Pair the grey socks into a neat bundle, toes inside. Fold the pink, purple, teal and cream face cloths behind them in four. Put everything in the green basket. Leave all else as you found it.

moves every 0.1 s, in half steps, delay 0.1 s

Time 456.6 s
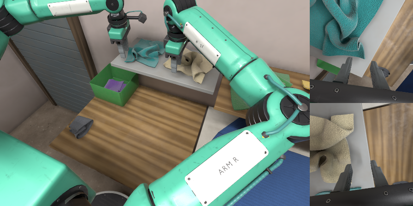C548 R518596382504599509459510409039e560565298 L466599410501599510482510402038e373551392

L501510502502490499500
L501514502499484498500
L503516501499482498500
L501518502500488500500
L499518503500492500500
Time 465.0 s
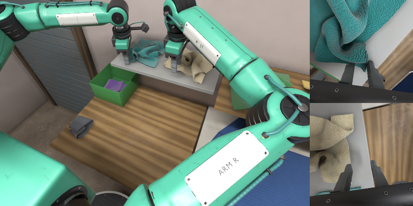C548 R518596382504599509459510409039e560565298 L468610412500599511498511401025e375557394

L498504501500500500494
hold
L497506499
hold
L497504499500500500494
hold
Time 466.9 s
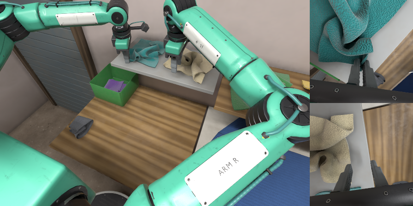C548 R518596382504599509459510409039e560565298 L468610412501599511498511401007e375557394

R492498501 L496494500500504500500
R487498506 L489486500500508500500
R484498509 L486478502498512501500
R477498513 L479474503498516501500
R474498514 L477476504500518500500
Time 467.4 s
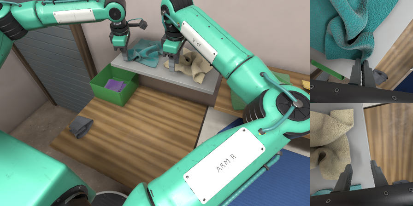C548 R515596384504599509459510409039e559565299 L466606413501599510491510401004e373556394

R471498518502502499500 L474480505502516499500
R467500524 L469484510500516500500
R466502526 L467488510500516500500
R466504526500502500500 L467492510500516500500
R468504526 L469494510500516500500e476500500
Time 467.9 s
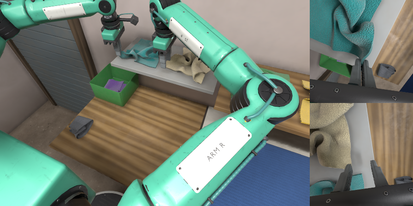C548 R507597390505599509458510410039e554564307 L458602415503599510475510404004e366556395

R470504525 L473494508500514500500
R470504525500502500500 L476496506500512500500
R471506524 L477498508500512500500
R474508521 L479500507500512500500
R477508517502502499500 L485498505500510500500
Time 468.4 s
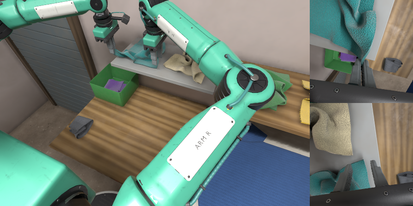C548 R499599397505600509456510411039e547564315 L451601418504599509463510408004e359556395

R483504512 L490498502
R491500504 L493498499500504500500
R497500499
hold
R499498498
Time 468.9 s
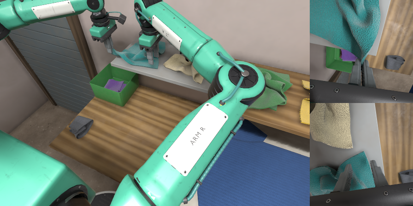C548 R496600400505599509456511411039e544564318 L449601419505600509459510409004e356557395

hold
hold
hold
L500498496
hold
hold
L501498497
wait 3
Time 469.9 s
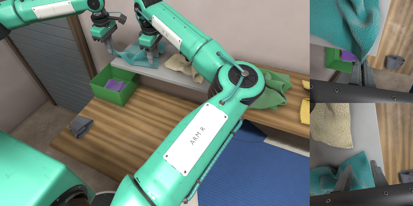C548 R496600400505599509456511411039e544564318 L450602419504600509459510409004e356557395

R500500496500498500500
R502502495500494500500
R504504494501490502500
R504508494501486502500
R504512494500482500500
R502516495500480500500
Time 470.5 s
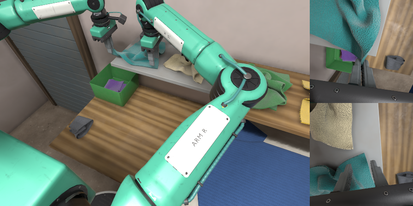C548 R497601400504599510462511408039e545565317 L450602419504600509459510409004e356557395

R501516497500484500500
R499514498500490500500
R499510498500494500500
R499506498500496500500
hold
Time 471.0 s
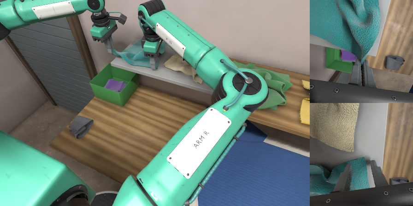C548 R497606399502599510474510404039e546568317 L450602419504600509459510409004e356557395

hold
hold
R499502498
R500504500
R498506501
R498504501499498498500
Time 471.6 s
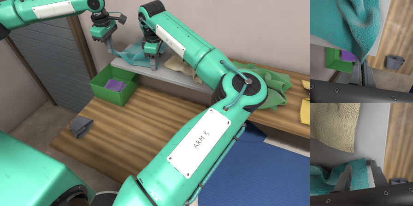C548 R497607400502599510475510404039e546569317 L450602419504600509459510409004e356557395

hold
hold
hold
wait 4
R501500497
R501504497
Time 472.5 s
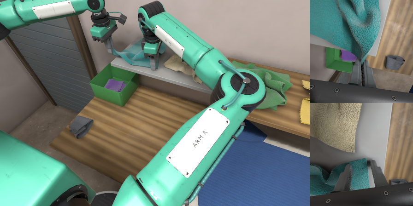C548 R497607400503599510476510403039e546569317 L450602419504600509459510409004e356557395

R499506498
R499506498
R498504496
R499506498
R499506498
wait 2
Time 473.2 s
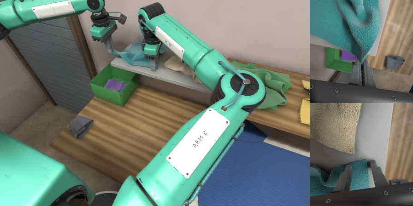C548 R497609400503599510476510403039e546570317 L450602419504599509459510409004e356557395

hold
R499504498
hold
hold
hold
R499504498502500499493
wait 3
R499504498500500500493
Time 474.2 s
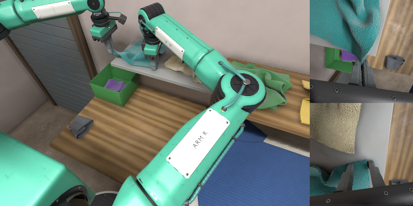C548 R497609400503599510476510404032e546570317 L450601419504599509459510409004e356557395

hold
R499504498
hold
R499506498500500500495
hold
R501504497
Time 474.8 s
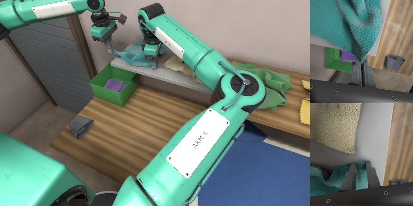C548 R497609400503599510476511404020e546570317 L450601419504599509459510409004e356557395

hold
R499504498500500500493
hold
R500506496
hold
R500504496498500501493
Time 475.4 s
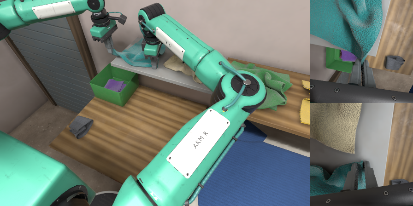C548 R497609400503599511476511404014e546570317 L450602419504600509459510409004e356557395

R500504496498500501493
R500506496
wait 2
R500504496499500498490
hold
R500506496
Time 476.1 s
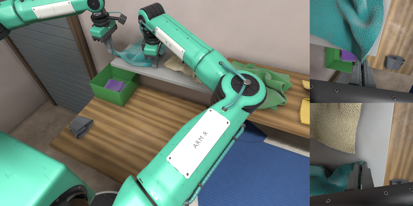C548 R497609400503599511476511404005e546570317 L450602419504600509459510409004e356557395

R500506496498500501500
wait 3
R500498496500502500500 L499498498502500499500
R499488494500504500500 L499496498
R498470490500506500500 L497494497502500499500
R496454486502508499500 L493492494504500500500
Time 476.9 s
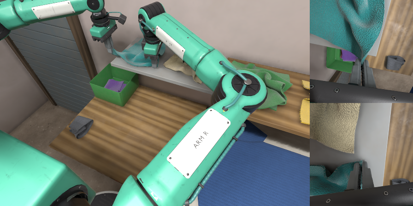C548 R497607400503599511474511404005e546569317 L450601419505599510459511410004e356557395

R491456480504512498500 L490490492506500499500
R489466472504512498500 L490490487505500498500
R485480463504510498500 L486492474504500498500
R480488456504510498500 L481494458504500498500
R474492448504510498500 L477494445e471492494
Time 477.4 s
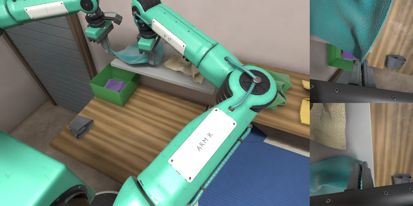C548 R494599393505599513465514407005e548564314 L447600415506599514459515410004e352556394

R472494443502508499500 L472494438502500499500e468490493
R473496440502506499500 L472498438502500499500e473494495
R474500444500504500500 L475500441e478496495
R478504446 L477504445
R480510446498502501500 L480510446498500501500
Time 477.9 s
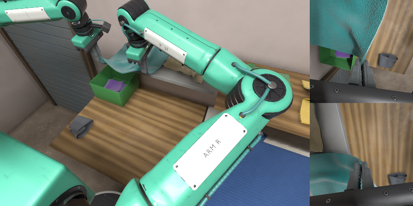C548 R487598378507599515460517410005e551563309 L440599399507598516459518410004e344554392

R479514444496502502500 L480516446496500502500
R482518445 L482520445
R484520446499500503500 L483522444496500502500
R484522446497500503500e513510485 L486524445
R487526447495500502500e511508486 L489526448496500502500e503502501
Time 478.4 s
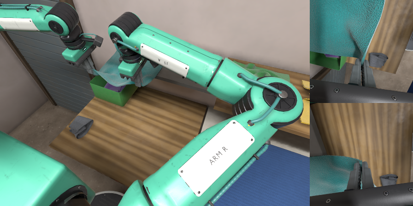C548 R483603363506599513459515410005e555564305 L435604385506599514459515410004e340555392

R489528448493500503500 L490526450493500503500e505502502
R493530446493500503500 L493530446491500504500
R497534444493500503500 L497536444491500504500
R503538448491500504500 L503538448493500503500
R508538455491500504500 L509538456493502503500
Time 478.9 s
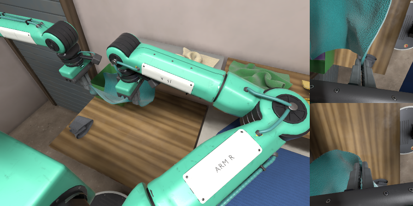C548 R481612349504600507459508409005e559568300 L433613371503600508459508409004e342556393

R516536468496500502500 L517536470496502502500
R525534482502500499500 L525534482502500499500
R534530493507500497500 L534530493507500497500
R542528501511500495500 L543528503511500495500
R545526508511502495500 L544524511513500494500e544502504
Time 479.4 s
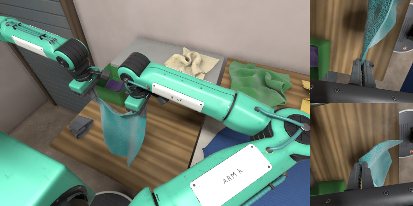C548 R488622344504600508459509409005e565575293 L440623366504600509459510409004e351560395

R541520512511502495500 L541520512511500495500e538500502
R531512510508500494500 L530512513507500497500
R519506507 L517508508503500497500
R506502504502500499500 L506502504
L500498500502500499500
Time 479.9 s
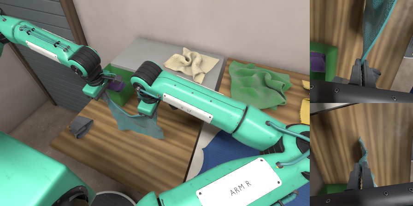C548 R497626347507599514459516410005e569578285 L449628369507599516459517410004e360560396

hold
hold
hold
hold
R496498502 L496500500
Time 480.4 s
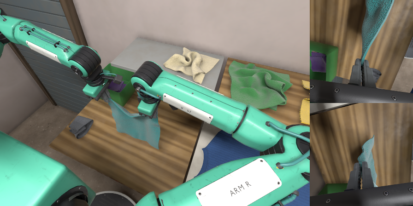C548 R497626347507599515459516410005e569578285 L449628369507598516459518410004e361560396

hold
L497498499
hold
hold
hold
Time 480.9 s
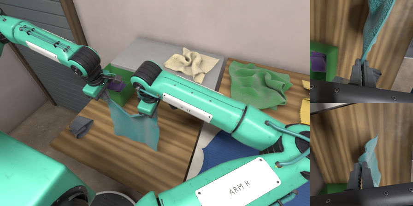C548 R497626347507599515459516410005e569578285 L449628369507598516459518410004e361560396

hold
hold
hold
hold
hold
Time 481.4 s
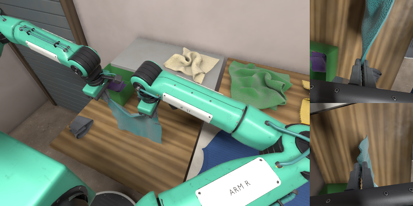C548 R497626347507599515459516410005e569578285 L449628369507598516459518410004e361560396

hold
hold
hold
hold
hold
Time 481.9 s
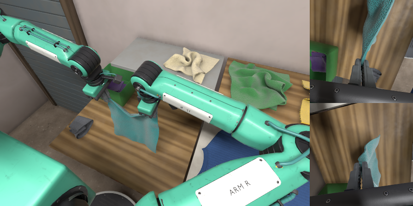C548 R497626347507599515459516410005e569578285 L449628369507598516459518410004e361560396

hold
hold
hold
hold
hold
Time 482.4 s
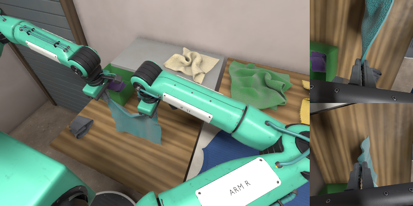C548 R497626347507599515459516410005e569578285 L449628369507598516459518410004e361560396

hold
hold
hold
hold
hold
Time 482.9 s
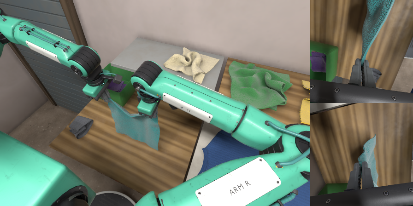C548 R497626347507599515459516410005e569578285 L449628369507598516459518410004e361560396

hold
hold
hold
hold
hold
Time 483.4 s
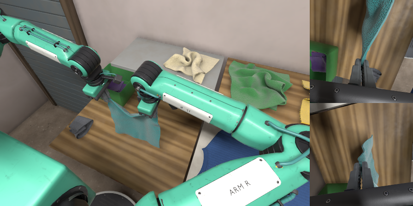C548 R497626347507599515459516410005e569578285 L449628369507598516459518410004e361560396

hold
hold
hold
hold
hold
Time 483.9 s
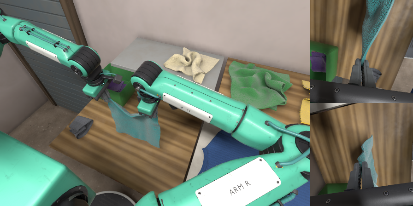C548 R497626347507599515459516410005e569578285 L449628369507598516459518410004e361560396

hold
hold
hold
hold
hold
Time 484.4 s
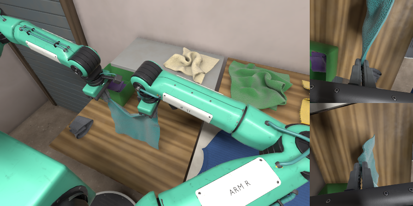C548 R497626347507599515459516410005e569578285 L449628369507598516459518410004e361560396

hold
hold
hold
hold
hold
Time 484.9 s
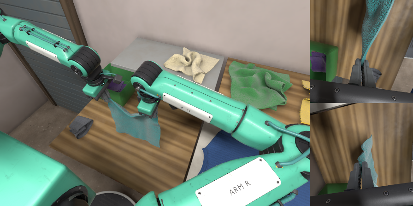C548 R497626347507599515459516410005e569578285 L449628369507598516459518410004e361560396

hold
hold
hold
hold
R497498499502500499500 L498498501
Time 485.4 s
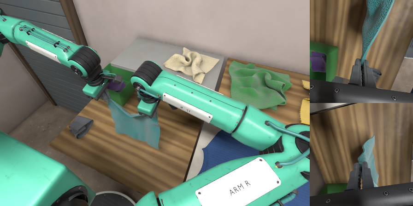C548 R497626347507599515459516410005e569578285 L449628369507598516459518410004e361560396

R503498503504500498500 L502498504502500499500
R510498508505500498500 L507498510505500498500
R520498520511500495500 L514500522511500495500
R529500531516500493500e505498487 L521500532514500492500
R536502541520500491500 L526502543517500490500
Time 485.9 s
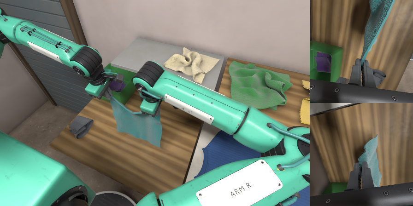C548 R500626351510597521460523411005e569579284 L452628373509597522460524411004e361560396

R538502549522500490500 L528504551520500491500
R536508556522500490500 L530508561520500491500e510504502
R532512560520500491500 L528514562518500492500e510508502
R521526546514500492500 L519528546515500493500e509518505
R507542521 L507542521e511528506
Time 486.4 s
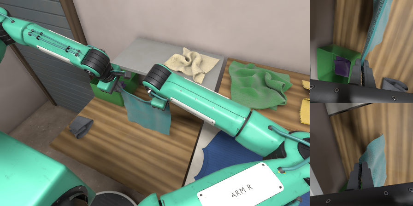C548 R510629365517591538462541417005e570581282 L460631388517591537462541417004e364561396

R490552483500500500500 L489552481497500499500e507528506
R474558448492500506500 L476556447490500502500
R466554430488500508500 L468554429487500506500
R464548426484500507500 L464548426485500507500
R464546426482500508500 L464548426484500507500
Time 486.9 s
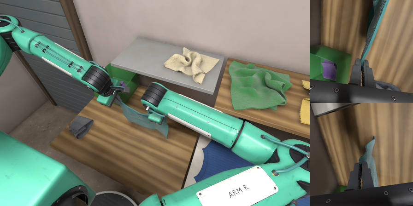C548 R505644356515593533461536415005e571587281 L455646378515594532461535415004e365569398

R465548428482500508500 L465550428482500508500
R466550430482500508500e501518497 L466550430482500508500e511532504
R466550430482500508500 L466548430482500508500
R465550428482500508500 L466548430482500508500
R465550428484500507500 L466550430484500507500
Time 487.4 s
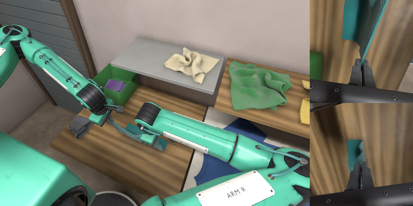C548 R497658336507598517459518411005e571593279 L446659359508598516459518410004e368577399

R467550432485500507500 L469550431485500507500
R467548432485498507500 L469548431485500507500
R470544439487500506500 L473542440487500506500e514538498
R474538448489500505500 L474536448489500505500e511528500
R482526464493500503500 L482524464493500503500e506522499
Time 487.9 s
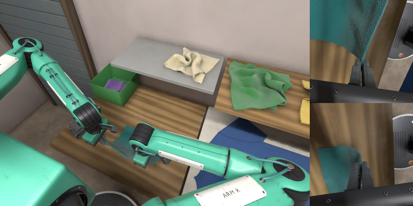C548 R488671319502600504458504409005e571602277 L439672341502600503459504409004e372590399

R488514479495500502500 L488516479495500502500
R493504490 L495506489
hold
L497498499
R499498498
hold
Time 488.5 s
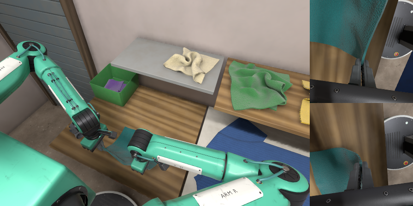C548 R487674315500600501459501409005e570606277 L437676337500600500459500409004e373593399

hold
hold
R499500503498500501500 L501498502498500501500
R503502507496500502500 L503500507496500502500
R508504514493500503500e500488504 L507500515493500503500
R512508521489500505500 L510502522489502505500
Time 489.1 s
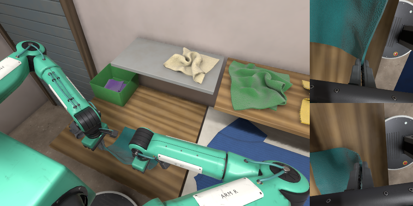C548 R487675316499600499459498409005e570606276 L437676339499600498459498409004e372593399

R513510525485502507500 L513504529487502506500
R515510528485502507500 L515504533485502507500
R516510530485500507500 L517504532485502507500
R516512530485500507500 L517506532485502507500
R518512529485502507500 L515506533485500507500
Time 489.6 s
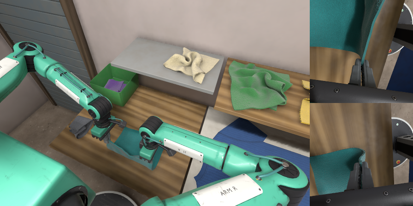C548 R492678324493599485459484410005e570604279 L442677347493599485458483411004e369594399

R517512527485502507500 L515508533486500504500
R515510528485500507500 L517508532486500504500
R514510526487500506500 L515510533485500507500e508510499
R515510528487500506500 L515512533485500507500
R514512526487500506500 L517514532487500506500
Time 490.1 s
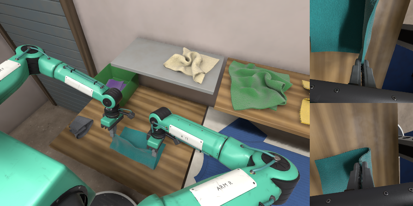C548 R497681332487595472459469414004e568606283 L446680357487595471459468414004e369597399

R514512526485500507500 L514514531487500506500
R513512525485500507500 L514514531487500506500
R513512525485500507500 L514516531487500506500
R513512525485500507500 L514516531485500507500
R513514523485500507500 L513520529486500508500
